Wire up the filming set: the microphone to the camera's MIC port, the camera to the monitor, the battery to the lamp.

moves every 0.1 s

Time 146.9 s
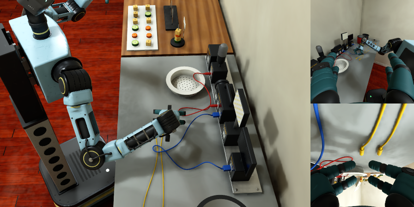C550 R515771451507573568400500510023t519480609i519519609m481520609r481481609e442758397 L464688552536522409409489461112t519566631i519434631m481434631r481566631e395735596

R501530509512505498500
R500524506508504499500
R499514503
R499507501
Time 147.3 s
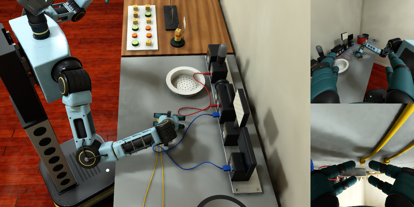C550 R515780454511565575401500514023t519480609i519519609m481520609r481481609e437763401 L464688552536522409409489461112t519566631i519434631m481434631r481566631e395735596

hold
hold
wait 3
Rt500505500i500495500m500495500r500505500
hold
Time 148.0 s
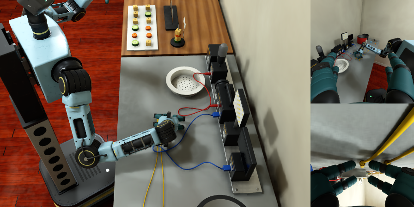C550 R515780454511565575401500515021t519481609i519519609m481519609r481482609e436763402 L464688552536522409409489461112t519566631i519434631m481434631r481566631e395735596

Rt500505500m500495500r500505500
Rt500505500i500495500m500495500r500505500
Rt500505500m500495500r500505500
Rt500505500i500495500m500495500r500505500
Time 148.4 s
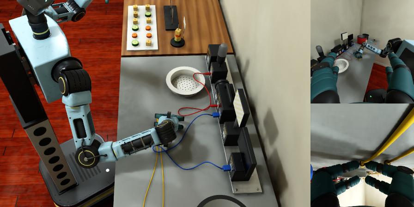C550 R515780454511565575401500515009t519488609i519513609m481512609r481488609e436763402 L464688552536522409409489461112t519566631i519434631m481434631r481566631e395735596

Rt500505500i500495500m500495500r500505500
Rt500505500i500498500m500495500r500505500
Rt500499500i500501500m500495500r500505500
Rm500495500r500505500
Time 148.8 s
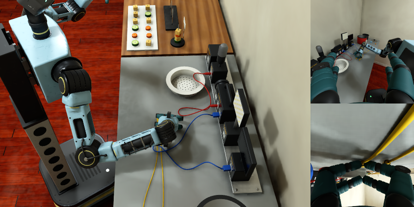C550 R515780454511565575401500515003t519492610i519511609m481507609r481493609e436763402 L464688552536522409409489461112t519566631i519434631m481434631r481566631e395735596

Rm500495500r500505500
Rm500494499r500506499
Rt500502499i500496498m500495496r500505496
Rt500507496i500490494m500489490r500511490
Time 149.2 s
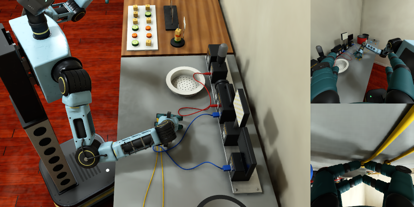C550 R515780454511565575401500515005t519490609i519511609m481506612r481494612e436763402 L464688552536522409409489461112t519566631i519434631m481434631r481566631e395735596

Rt500508495i500489492m500487488r500513488
Rt500506496i500491494m500489491r500511491
Rm500489491r500511491
Rt500507495i500490493m500488490r500512490
hold
Ri500489492m500487489r500513489
Rt500508494i500488491m500487488r500513488
Rm500486488r500514488
Ri500487490m500486487r500514487
R499495500t500509493
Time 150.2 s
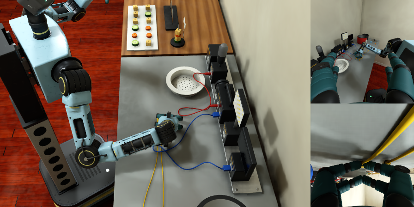C550 R515780454511565575401500515002t519491609i519510608m481505610r481495610e436763402 L464688552536522409409489461112t519566631i519434631m481434631r481566631e395735596

R499487499i500486489m500485486r500515486
R501479498500503500500
R504474496500509500500t500510492i500485488m500484485r500516485
R507472495500515500500
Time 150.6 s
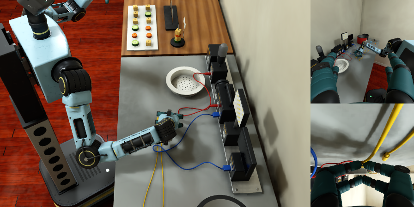C550 R516775453513565575402500518002t519491609i519510608m481505610r481495610e437762401 L464688552536522409409489461112t519566631i519434631m481434631r481566631e395735596

R510472492500520500500t500511491i500484487m500483484r500517484
R513473490500523500500i500484486r500517483
R516475487500525500500m500483483
R518477485501526500500t500511490i500483485m500482482r500518482e499503505
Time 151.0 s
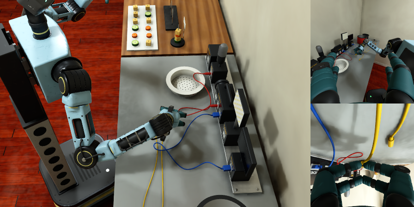C550 R521767450530565570408500540002t519492609i519510608m481505610r481495610e436763401 L464688552536522409409489461112t519566631i519434631m481434631r481566631e395735596

R520480484501526500500e501504506
R522482482500526499500t500512490
R523485481500526499500i500482484m500481481r500518481
R524488481500526499500t500513489i500481483m500481480r500519480
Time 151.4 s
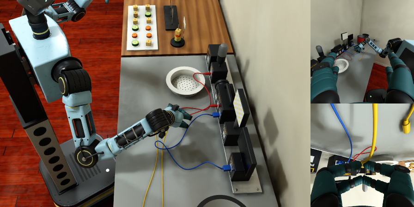C550 R528761445548565558423500564002t519492609i519510608m481505610r481496610e436763402 L464688552536522409409489461112t519566631i519434631m481434631r481566631e395735596

R525490480500526499500t500513488i500481482m500480479r500520479
R526491480500526499500
R526493480500526499500i500480481m500480478r500520478
R526495480500526500500t500514487i500480480m500479477r500521477
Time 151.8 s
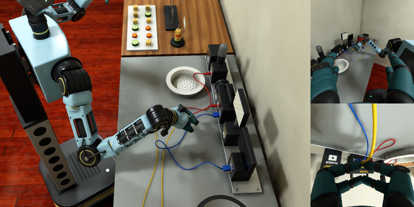C550 R537759438563565543444500583002t519492609i519510608m481505609r481496609e439764403 L464688552536522409409489461112t519566631i519434631m481434631r481566631e395735596

R527496480500526499500
R527497481500527499500
R527499482500527499500e518502511
R527500484500526499500e520501512
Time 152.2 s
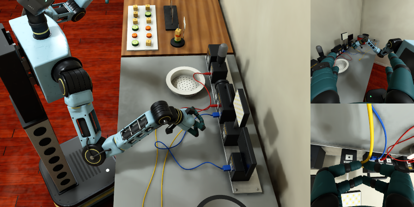C550 R546758431573565523470500595002t519492609i519510608m481505609r481496609e444764405 L464688552536522409409489461112t519566631i519434631m481434631r481566631e395735596

R526500485500525500500e521501513
R524501488500521500500
R520501492500515500500
R515501495
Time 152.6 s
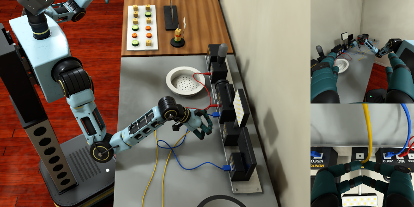C550 R554759427576565506493500600002t519492609i519510608m481505609r481496609e450764409 L464688552536522409409489461112t519566631i519434631m481434631r481566631e395735596

R509500498499504499500
R504500499
hold
hold
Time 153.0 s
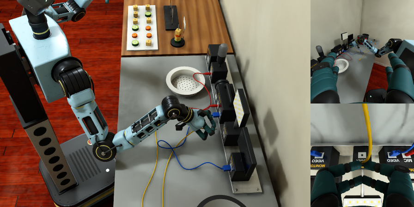C550 R557759426577564502497500600002t519492609i519510608m481505609r481496609e452763409 L464688552536522409409489461112t519566631i519434631m481434631r481566631e395735596

hold
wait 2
R500505500
R502512499500501500500
R506521499
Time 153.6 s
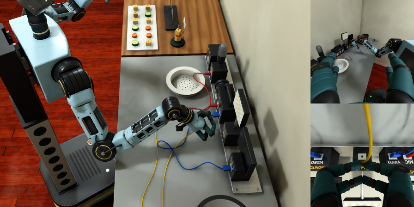C550 R558761426576564502497500600002t519492609i519510608m481505609r481496609e451763409 L464688552536522409409489461112t519566631i519434631m481434631r481566631e395735596

R510526499
R513524500
R514518500
R513510500
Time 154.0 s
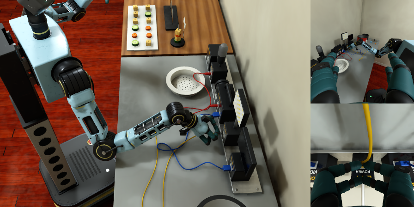C550 R562769426576564502497500600002t519492609i519510608m481505609r481496609e451764410 L464688552536522409409489461112t519566631i519434631m481434631r481566631e395735596

R511505500
R509502500
R509499500
hold
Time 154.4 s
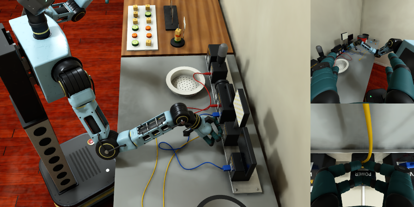C550 R565770426576564502497501600002t519492609i519510608m481505609r481496609e454763411 L464688552536522409409489461112t519566631i519434631m481434631r481566631e395735596

hold
hold
hold
hold
R503499500501501497500
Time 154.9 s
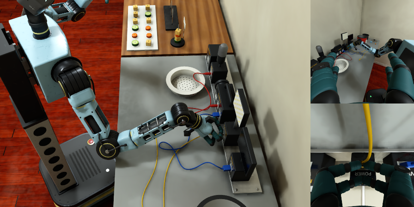C550 R566770426576564502497501600002t519492609i519510608m481505609r481496609e455763411 L464688552536522409409489461112t519566631i519434631m481434631r481566631e395735596

R505498500501501494500
R508499500500500494500
R510499500500500495500
hold
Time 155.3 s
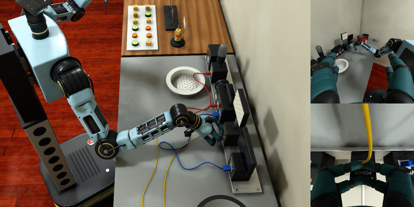C550 R567769426580560502498500600002t519491608i519510608m481505609r481496609e454764412 L463688552536522409408489461112t519566631i519434631m481434631r481566631e395734596

hold
hold
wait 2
R502500499
R500499499
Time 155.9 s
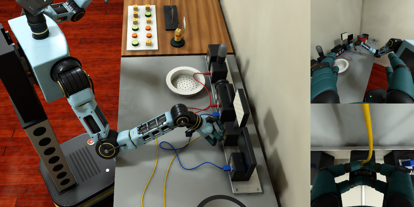C550 R568769426580560502498500600002t519492608i519510608m481505609r481496609e454764412 L463688553536522409408489461112t519566631i519434631m481434631r481566631e395734596

R497499499
R495499499
hold
hold
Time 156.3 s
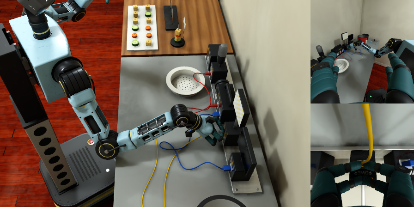C550 R567769426580559502498500600002t519492608i519510608m481505609r481496609e453764412 L464688553536522409409489461112t519566631i519434631m481434631r481566631e395735596

hold
R496499500
hold
hold
R498498500
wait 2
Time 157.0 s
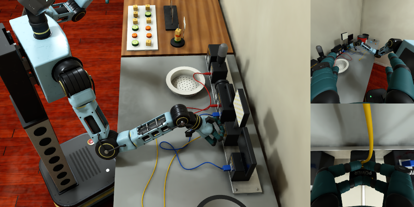C550 R567769426581559502498500600002t519492608i519510608m481505609r481496609e453764412 L464688552536522409409489461112t519566631i519434631m481434631r481566631e395735596

hold
R499499500
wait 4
Rt500512489i500482483m500482480r500518480
Rt500503495i500492492m500493491r500506491
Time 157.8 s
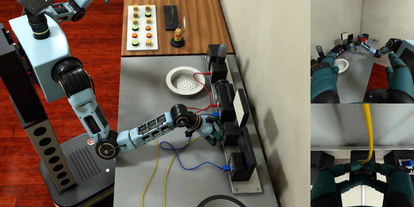C550 R567769426580559502498500600002t519492608i519510608m481505609r481496609e453764412 L464688552536522409409489461112t519566631i519434631m481434631r481566631e395735596

Rt500493499i500505499m500509498r500491498
Rt500489501i500510501m500515500r500485500
Rt500488502i500512502
R498499500t500494502i500508502
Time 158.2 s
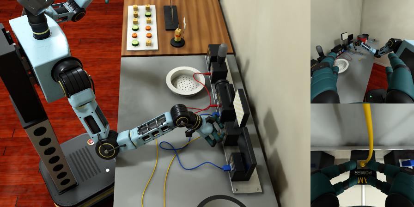C550 R567769426580559502498500600022t519480609i519518609m481518609r481483609e453764412 L464688552536522409409489461112t519566631i519434631m481434631r481566631e395735596

Ri500503501
Rm500501500
R497498500t500501500
R493496500
R488492499
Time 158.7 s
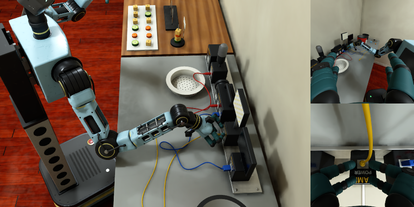C550 R567769426580559502498500600024t519480609i519520609m481520609r481480609e453764412 L464688552536522409409489461112t519566631i519434631m481434631r481566631e395735596

R484487499
R481483500500498500500
R478483502499495501500
R475485504499489502500
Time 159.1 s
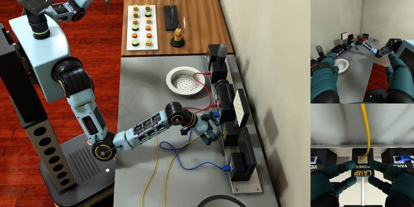C550 R562765426580560503496500600024t519481609i519520609m481520609r481480609e450764410 L464688552536522409409489461112t519566631i519434631m481434631r481566631e395735596

R472488506498483502500
R471489509497478502500
R470491510497476502500
R469492511497475503500
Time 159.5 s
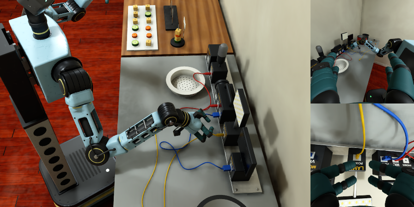C550 R553761429577562517476503597023t519481609i519520609m481520609r481480609e445762404 L464688552536522409408489461112t519566631i519434631m481434631r481566631e395735596

R469494512497474503500e488494486
R468494512497474503500
R468495512497474503500
R468496512497474503500
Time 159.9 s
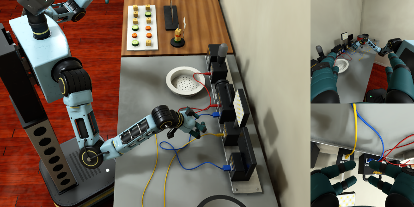C550 R543760433568565535451505587023t519481609i519520609m481520609r481480609e441761399 L464688552536522409409489461112t519566631i519434631m481434631r481566631e395735596

R468497513497474503500
R467498513497474503500
R467498513497474503500
R467499513497474503500
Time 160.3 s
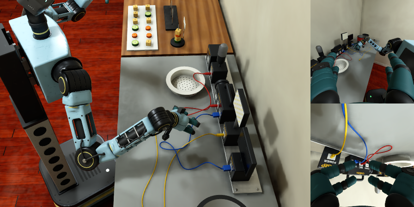C550 R533759437554568549429506570023t519481609i519520609m481520609r481480609e438759396 L464688552536522409409489461112t519566631i519434631m481434631r481566631e395735596

R467499513497474503500
R467500512497474503500
R467501513498474503500
R467502512498474504500
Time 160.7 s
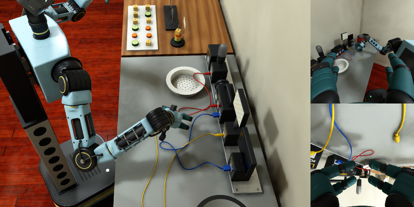C550 R523759441537572559413505548023t519481609i519520609m481520609r481480609e437757394 L464688552536522409409489461112t519566631i519434631m481434631r481566631e395735596

R467503513497474504500
R467505512497474503500
R468507513497474503500
R469509512497474503500
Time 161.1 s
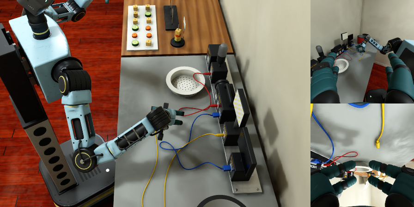C550 R512761445517575564403503522023t519481609i519520609m481520609r481480609e438755392 L464688552536522409409489461112t519566631i519434631m481434631r481566631e395735596

R472511512497475503500
R477513510498480503500
R483514508499486502500
R489512505499492501500
